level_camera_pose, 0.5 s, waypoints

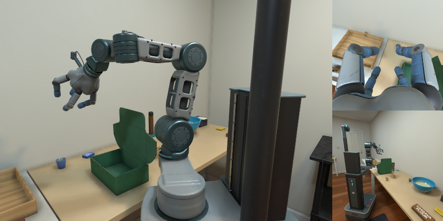R -363 105 737, -68 64 36, 73 55 41, 66, tips 0 -43 157, 42 0 157, 0 43 158, -43 0 157. Base. Camera 504, 0 20 98, 100 0 0
R409526434432564536573555541066t500500500i500500500m500500500r500500500 B500500500

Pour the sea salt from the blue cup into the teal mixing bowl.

R408527434432564536573554541067i500500501r499500500 B501500500
